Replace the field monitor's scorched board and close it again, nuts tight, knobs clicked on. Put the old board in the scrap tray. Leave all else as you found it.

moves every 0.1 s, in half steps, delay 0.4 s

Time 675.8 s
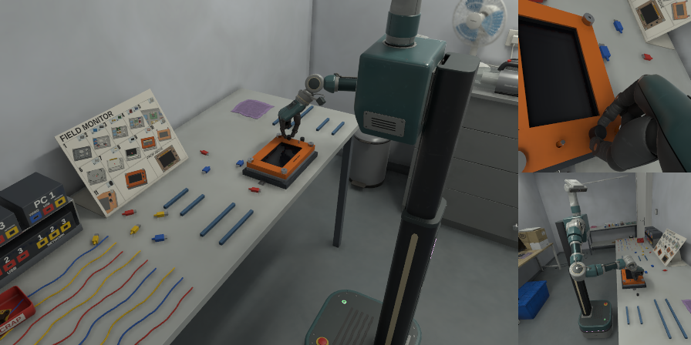C535 R522713617499600500406499467004t515534624i516561625m507545563r490543556l478542551e624661609

R500500497t500498500i500501500
Rt500498500i500501500
Rt500498500i500502500
hold
Rt500498500i500501500m500500502r500499502l500499501
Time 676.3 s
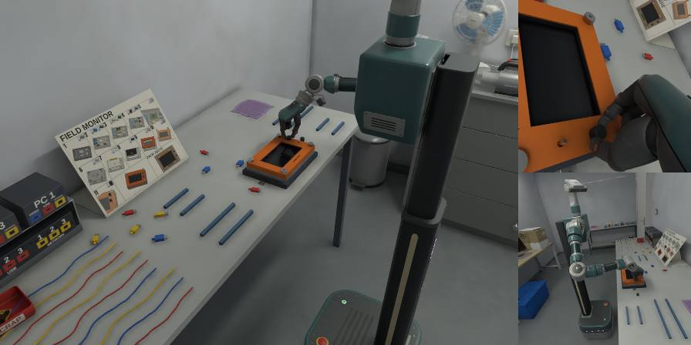C535 R522714617499600500406499467006t515533624i516563625m507545563r490543556l478542551e624661609

Rt500498500m500499507r501496504l501498505
Rt500498500m500499509r500499505l500499503
Ri499501500r500499503l501499505
Rm500500505r500501504l501499504
hold
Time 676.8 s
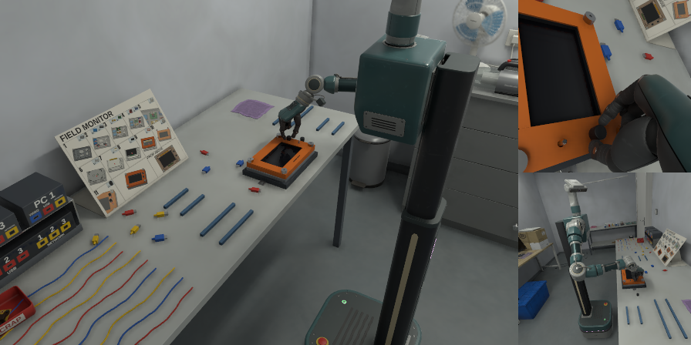C535 R522714617499600500406499467010t515529624i516565625m507544567r490540559l478540554e624661608

R501498499r500500503l500500502
R500492497r500500502l500500501
R500486497
R498482496r500499501
R498482496r500499501
